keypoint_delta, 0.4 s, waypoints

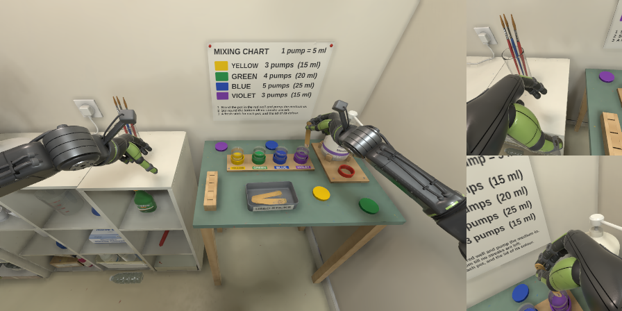R 275 383 564, -54 59 60, 65 -16 74, 0, tips 14 40 124, 23 53 124, 6 51 125, -10 43 56, -22 42 51. L -245 384 394, 40 89 23, 51 0 -86, 80, tips 15 1 124, 24 -94 125, 6 -94 125, -10 -40 66, -21 -39 60. Base. Head 0 43. Camera 578, 0 68 73, 100 0 0

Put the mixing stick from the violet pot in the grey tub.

R382499436557565452549562457t500512495i499494498m499493496r500500499l500500500 L499500500503500496499500504t500500500i500500500m500500500r500500500l500500499 B500500500
